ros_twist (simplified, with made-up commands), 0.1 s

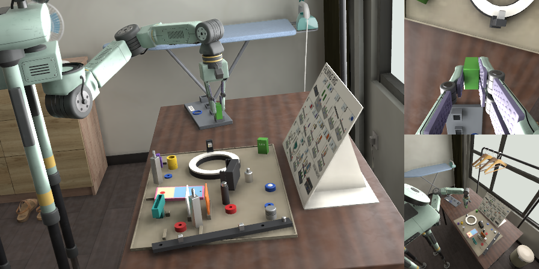R 689 -38 928, 0 -1 -100, -100 2 0, 19. Base. Camera 315 -1636 1497, 18 91 -38, 97 -23 -11

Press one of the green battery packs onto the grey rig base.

twist: {linear: {x: 0.031, y: 0.239, z: -0.024}, angular: {x: 0.00, y: 0.00, z: 0.00}}
gripper: {position: 0.009}
cmd_vel: {linear: {x: 0.000, y: 0.000}, angular: {z: 0.00}}
